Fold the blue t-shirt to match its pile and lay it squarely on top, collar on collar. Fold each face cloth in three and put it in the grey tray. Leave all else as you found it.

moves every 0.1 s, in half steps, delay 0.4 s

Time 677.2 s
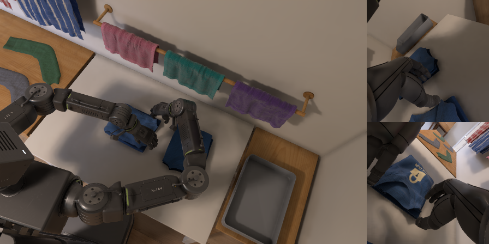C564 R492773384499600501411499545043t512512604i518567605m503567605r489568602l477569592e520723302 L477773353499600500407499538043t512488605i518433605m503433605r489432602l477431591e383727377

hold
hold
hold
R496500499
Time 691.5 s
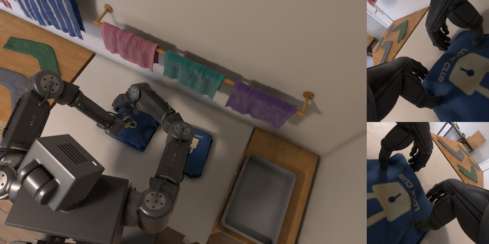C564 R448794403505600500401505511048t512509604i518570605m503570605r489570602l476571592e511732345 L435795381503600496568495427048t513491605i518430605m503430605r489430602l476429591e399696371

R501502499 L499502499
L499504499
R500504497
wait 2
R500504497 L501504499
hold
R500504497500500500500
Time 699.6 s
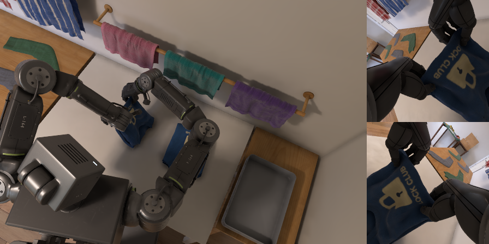C564 R461761398505600500401505514005t515535603i515554606m503552605r489548603l476547592e530717341 L447761374503600496565495424003t515464602i518447606m503449605r489452603l476453591e405666361

R524464487499512499500 L513464493500512500500e497478486
R524464484499516499500 L513464493500516500500e500474480
R528464482500520500500 L513466493500518500500e498474482
R528466480500520500500 L513466493500520500500
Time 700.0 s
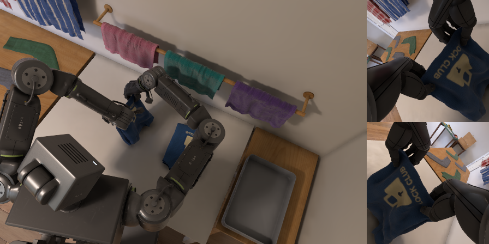C564 R464756397505600500401505516005t515535603i515554606m503552605r489548603l476547592e534713339 L449756373503600496563495423003t515464602i518447606m503449605r489452603l476453591e406661358

R529468481500522500500 L513470493500522500500
R526474481500522500500 L511474494500522500500t501476487
R525478483500522500500 L510478496500522500500
R524482481500522500500 L508482497500522500500
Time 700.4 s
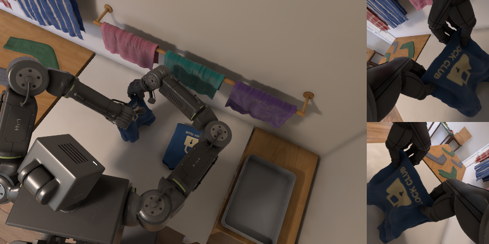C564 R468750394505600499403505524005t514535603i515554606m503552605r489548603l476547592e539710336 L451750372502600496557495418003t515464602i518447606m503449605r489452603l476453591e405657354

R522486483500522500500 L508486497500520500500r500503499
R521488481500522500500 L507488498501520499500
R519490483499520499500 L507490498500520497500
R519490483499520499500 L506490497499522499500
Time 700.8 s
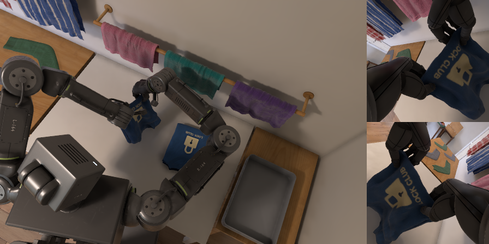C564 R474744391504600499408504538005t514535603i515554606m503552605r489548603l476547592e545707331 L454744371502600496545495411003t516464602i518447606m503450605r489452603l476453591e404654353

R518490484500520500500 L506490497500522500500
R518492481500522500500 L506492497500520500500
R518492481500522500500 L507492498500520500500
R518492481500522500500 L506492500500522500500e483508509
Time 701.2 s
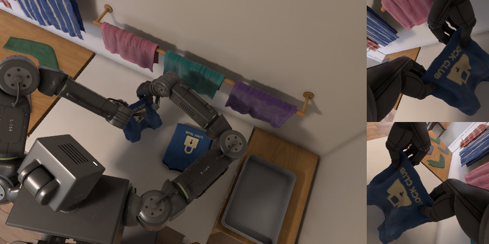C564 R477742388504600499412504548005t514535603i515554606m503552605r489548603l476547592e549706327 L456743371501600496535496406003t516464602i518447606m503450605r489453603l476453591e402653353

R517492483500522500500 L506492500500522500500
R515492481501522499500e515486478 L506492500501522499500
R514492480501522499500 L506494500501522499500
R514492480500522500500 L506494500500522500500
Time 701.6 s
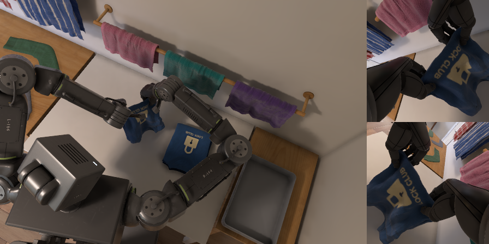C564 R481741385504600498419504559005t514535603i515554606m503552605r489548603l476547592e552705322 L457741371501600495522495403002t516464602i518447606m503450605r489454603l476453591e400653353

R514494480499524499500 L506494500500522500500
R514494480499524499500 L504494501500524500500
R512494481499524499500 L504494501499524499500
R511494480500524500500 L504494501500524500500e475518517
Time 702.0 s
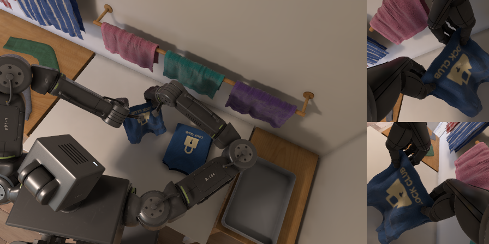C564 R485740382504600498429504570005t513535603i515554606m503552605r489548603l476547592e555703318 L459740371500600495507495400002t517464602i518447606m503450605r489454603l476453591e397653354

R511496480500524500500 L504496501500524500500e474526522
R509496479500524500500 L504496504500524500500
R508496480500524500500 L504498504500524500500m501508497
R507496481500524500500 L504496504501524499500
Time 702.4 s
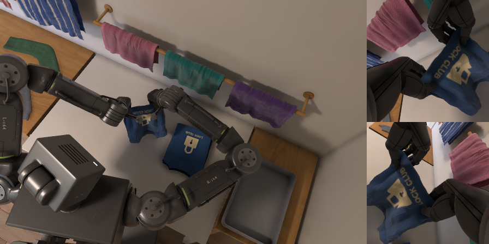C564 R487739379504600497438505578005t513535603i515554606m503552605r489548603l476547592e557702315 L460739372499600495495495400002t517463602i518447606m503450605r489454603l476453591e394654355

R505496480500526500500 L503496503501524499500
R504496479500526500500 L504496504499524499500i499520492m500508496
R504496479500526497500 L504498504499526499500l501501500
R502498483499522499500 L503498506500522500500
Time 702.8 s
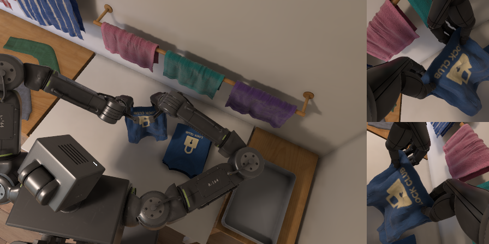C564 R489738376503600496451504587005t513535603i515554606m503552605r489549603l476547592e559702311 L462739372498600495479495402002t517463602i518447606m503450605r489454603l476453591e390657358

R500498489500514500500 L500498503501514499500
R500500494
L497500497500502500500
hold
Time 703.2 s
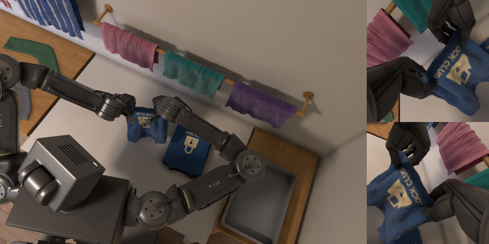C564 R490738373502600496464504593005t513535603i515554606m503552605r489549603l476547592e560701310 L463738373498600495466495406002t518463602i517447606m503451605r489454602l476453591e387659359

hold
hold
hold
hold
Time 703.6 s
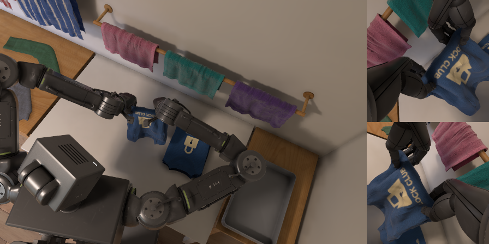C564 R491738371502600496471504596005t513535603i515554606m503552605r489549603l476547592e560701309 L463738374498600496459495409002t518463602i517447606m503451605r489455602l477454591e386659359

hold
hold
hold
hold
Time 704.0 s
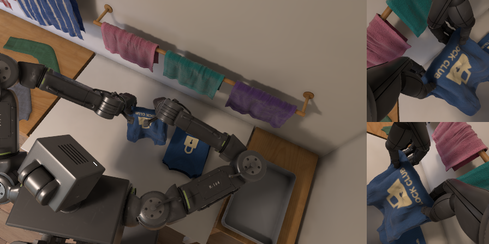C564 R491738371502600496471504596005t513535603i515554606m503552605r489549603l476547592e560701309 L463738374498600495459495409002t518463602i517447606m503451605r489455602l477454591e386659359

hold
hold
B499499498
B493496487
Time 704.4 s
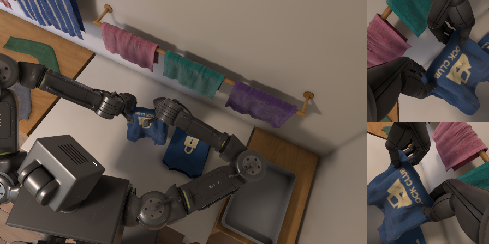C564 R491738371502600496471504596005t513535603i515554606m503552605r489549603l476547592e560701309 L463738374498600495459495409002t518463602i517447606m503451605r489455602l477454591e386659359

B484490470
R503496491 B475485453
B469481442
B466480437
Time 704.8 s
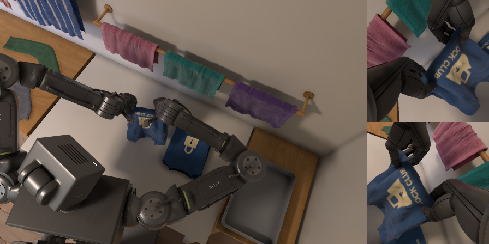C564 R491738371502600496472504596005t513535603i515554606m503552605r489549603l476547592e560701309 L464738374498600495458495409002t518463602i517447606m503451605r489455602l477454591e386659359

L500498497 B468481440
B474484450
B482489465
B492495484
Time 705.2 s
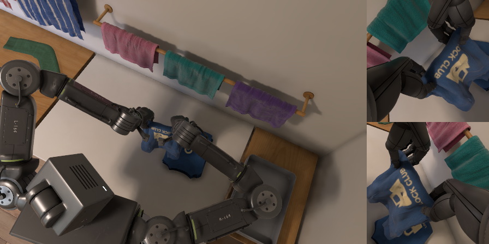C564 R507738353501600496483504598005t513535603i515554606m503552605r489549603l476547592e568701283 L480738359497600496448495415001t518463602i517447606m503451605r489455602l477454591e401659354

Lt499477487
hold
hold
hold
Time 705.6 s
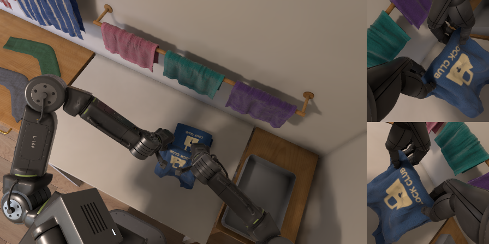C564 R524738328500600496498504600005t513535603i515553605m503552605r489549603l476547592e573701251 L498738338496600497436495424001t518463602i517447606m503451605r489455602l477454591e419660346

hold
hold
hold
hold
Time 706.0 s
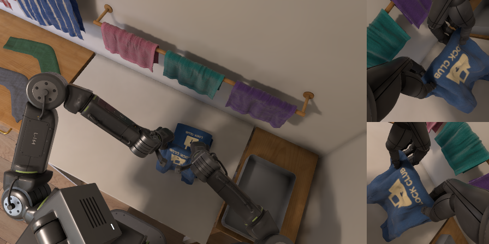C564 R524738329500600495499505600005t513535603i515553605m503552605r489549603l476547592e573701250 L498738339497600496435495424001t518463602i517447606m503451605r489455602l477454591e420660346

hold
L497498497
hold
hold
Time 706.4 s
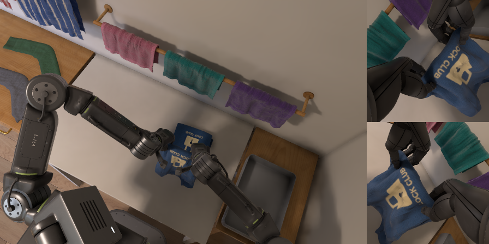C564 R524738328500600496499504600005t513535603i515553605m503552605r489549603l476547592e573701250 L498738338496600496435495424001t518463602i517447606m503451605r489455602l477454591e420659345

hold
hold
hold
hold
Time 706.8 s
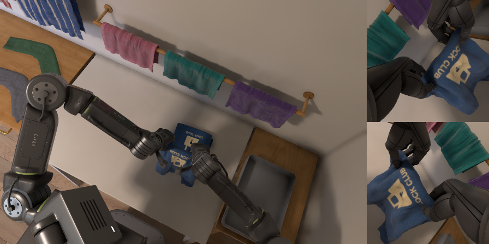C564 R524738328500600496499504600005t513535603i515553605m503552605r489549603l476547592e573701250 L498738338496600496435495424001t518463602i517447606m503451605r489455602l477454591e420659345

hold
hold
hold
hold
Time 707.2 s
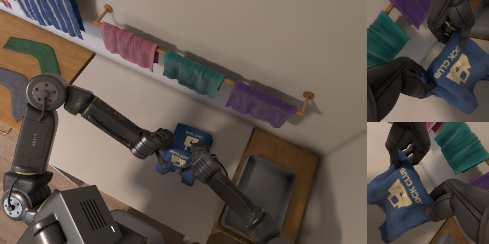C564 R524738328500600496499504600005t513535603i515553605m503552605r489549603l476547592e573701250 L498738338496600496435495424001t518463602i517447606m503451605r489455602l477454591e420659345

hold
hold
hold
hold
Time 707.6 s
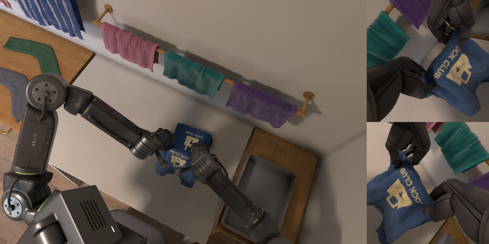C564 R524738328500600496499504600005t513535603i515553605m503552605r489549603l476547592e573701250 L498738338496600496435495424001t518463602i517447606m503451605r489455602l477454591e420659345

hold
hold
hold
hold
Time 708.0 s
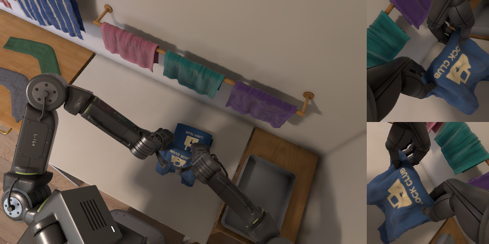C564 R524738328500600496499504600005t513535603i515553605m503552605r489549603l476547592e573701250 L498738338497600496435495424001t518463602i517447606m503451605r489455602l477454591e420659345

hold
hold
hold
hold
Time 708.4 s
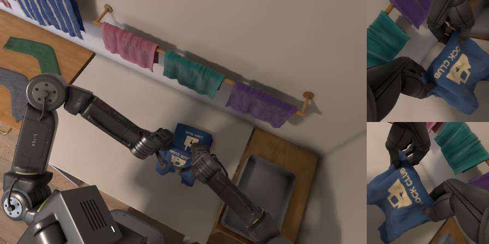C564 R524738328500600496499504600005t513535603i515553605m503552605r489549603l476547592e573701250 L498738338496600496435495424001t518463602i517447606m503451605r489455602l477454591e420659345

hold
hold
hold
hold
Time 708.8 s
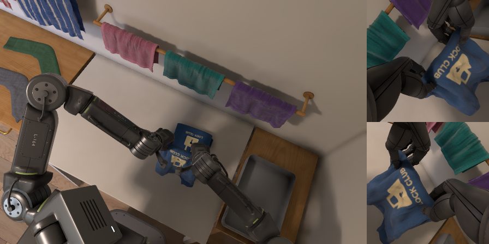C564 R524738328500600496499504600005t513535603i515553605m503552605r489549603l476547592e573701250 L498738338497600496435495424001t518463602i517447606m503451605r489455602l477454591e420659345

hold
hold
hold
hold
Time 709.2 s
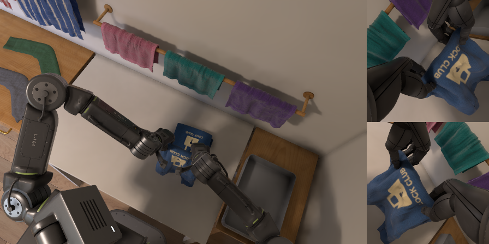C564 R524738328500600496499504600005t513535603i515553605m503552605r489549603l476547592e573701250 L498738338496600496435495424001t518463602i517447606m503451605r489455602l477454591e420659345

hold
hold
hold
hold
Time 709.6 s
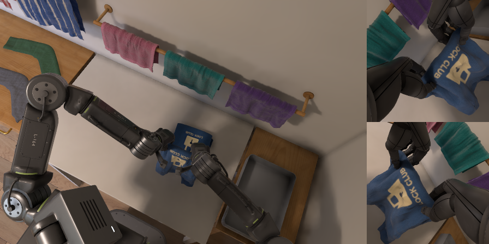C564 R524738328500600496499504600005t513535603i515553605m503552605r489549603l476547592e573701250 L498738338496600496435495424001t518463602i517447606m503451605r489455602l477454591e420659345

hold
hold
hold
hold
hold
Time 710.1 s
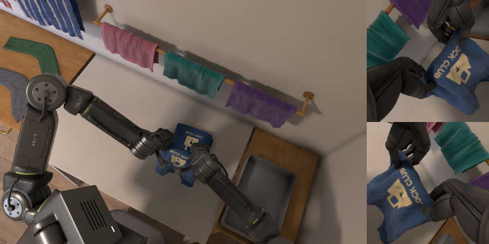C564 R524738328500600496499504600005t513535603i515553605m503552605r489549603l476547592e573701250 L498738338497600496435495424001t518463602i517447606m503451605r489455602l477454591e420659345

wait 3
R498502496 L498502496
R498506493501500499500 L498506493501500499500
R500508489 L498508490
R498508487503502500500 L497508489503502500500
R500508489503502500500 L498508490503502500500
R500510489 L498510490
R500510489503502497500 L500510492501500499500e509514505
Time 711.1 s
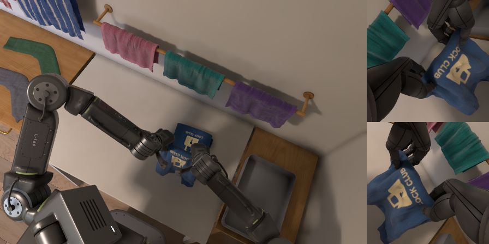C564 R524739328501600496498504600005t513535603i515553605m503552605r489549603l476547592e573702249 L498739338497600496435495424001t518463602i517447606m503451605r489455602l477454591e420660345

R500510492 L500510492503500497500e509516508
R500510492 L501510493e507518510
R500510492503500500500 L498512493503502500500e507518510
R500510492 L500512494503502500500e507520510
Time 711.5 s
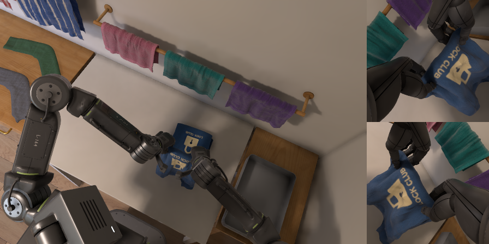C564 R524741326501600497499503600005t513535603i515553605m503552605r489549603l476547592e574703247 L499741336497600498434496425001t518463602i517447606m503451605r489455602l477454591e422660345

R501512493501502499500 L500512494
R501512496501502499500 L500512494
R501512496 L500512494501500499500
R498512496 L500512497
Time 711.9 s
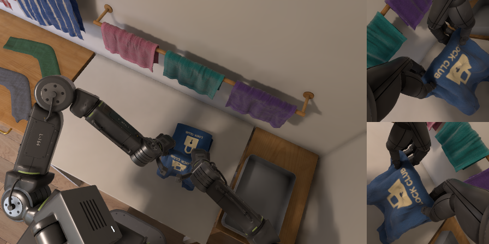C564 R525742325502600499500501600005t513535603i515553605m503552605r489549603l476547592e574703245 L499742335498600499434498425001t518463602i517447606m503451605r489455602l477454591e423663347

R498512496501500499500 L500512497
R500512497 L499514499501500499500
R500512500 L497514500
R500512503 L497512503
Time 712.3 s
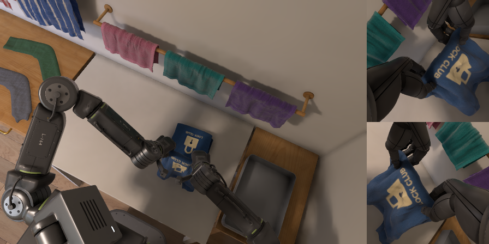C564 R525745324502600500500500600005t513535603i515553605m503552605r489549603l476547592e574705243 L500745334498600500434499425001t518463602i517447606m503451605r489455602l477454591e425665347

R499512504 L497512506
R500510506 L500510508
R500510508 L500510508e500516508
R502508510 L500508508e499520510
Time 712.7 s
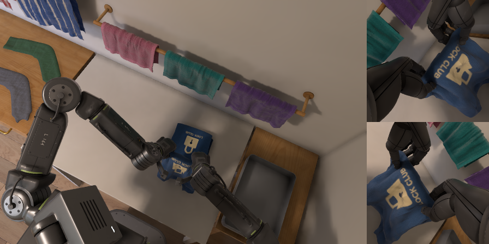C564 R526747324502600500500500600005t513535603i515553605m503552605r489549603l476547592e574706243 L500747334499600501434500425001t518463602i517447606m503451605r489455602l477454591e426667348

R502508510 L500508508e497520511
R502506510 L500506511e496518510
R502506510 L502506510e496516510
R503506508 L502506510e497518509
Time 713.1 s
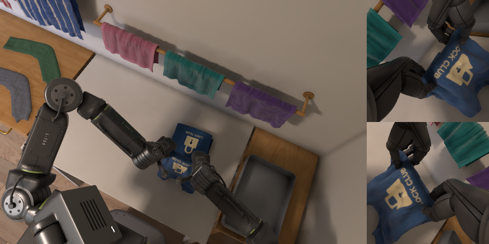C564 R526750325502600500500500600005t513535603i515553605m503552605r489549603l476547592e574706243 L501750336499600501434500425001t518463602i517447606m503451605r489455602l477454591e427668349

R503506508 L502506510e499516507
R502506510 L500506511
R502504510 L500506511
R500504511 L500506511
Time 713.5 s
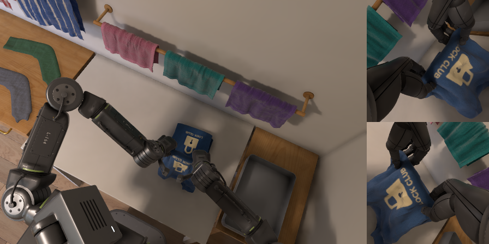C564 R527751327502600500500500600005t513535603i515553605m503552605r489549603l476547592e574707245 L501751338499600501434500425001t518463602i517447606m503451605r489455602l477454591e426672350

R502506510 L500506511
R502506510 L502506510
R502506510 L502506510
R502506510 L502506510e499516507
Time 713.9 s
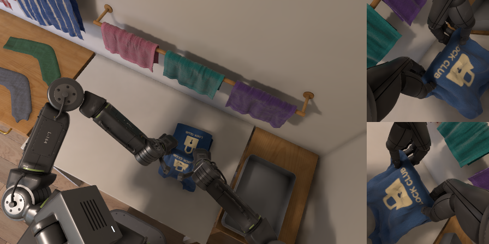C564 R528752329502600500500500600005t513535603i515553605m503552605r489549603l476547592e574708246 L502752340499600501434500425001t518463602i517447606m503451605r489455602l477454591e426674351

R502506510 L500506511e497518509
R502506510 L500506511e499518507
R502506510 L500508511e499518507
R502508510 L500508508e500520506
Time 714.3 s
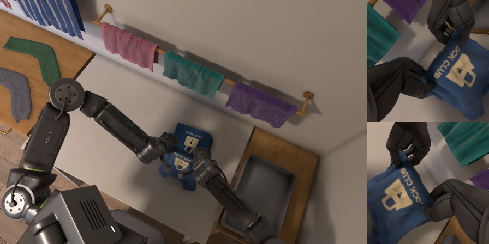C564 R528754331502600500500500600005t513535603i515553605m503552605r489549603l476547592e573708247 L503754341498600501434500425001t518463602i517447606m503451605r489455602l477454591e426675352

R502508510 L502508510e496518507
R502508510 L502508510e496518507
R503506508 L502508510
R503506508 L500506508
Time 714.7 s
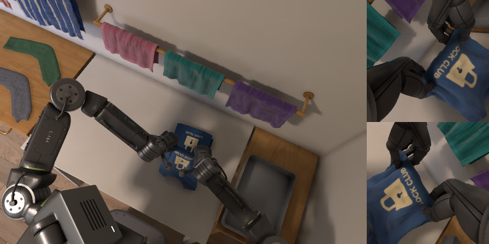C564 R529755333502600500500500600005t513535603i515553605m503552605r489549603l476547592e573709248 L503755343498600501434500425001t518463602i517447606m503451605r489455602l477454591e425678353

R503508508 L500506508499500501500
R502508510 L500508508
R502508510499502501500 L502508510
R502508510 L500508511
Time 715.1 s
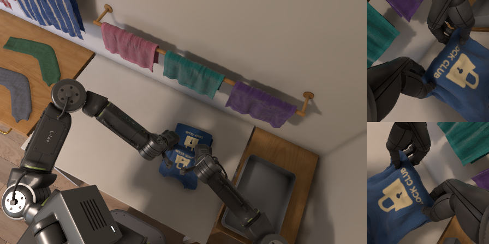C564 R530756335502600500500500600005t513535603i515553605m503552605r489549603l476547592e573710250 L504757345499600501434500425001t518463602i517447606m503451605r489455602l477454591e425681354

R500508508 L500508511
R500506508499500499500 L499508510499500499500
R502506510 L500508508
R502506510 L502508510497500500500
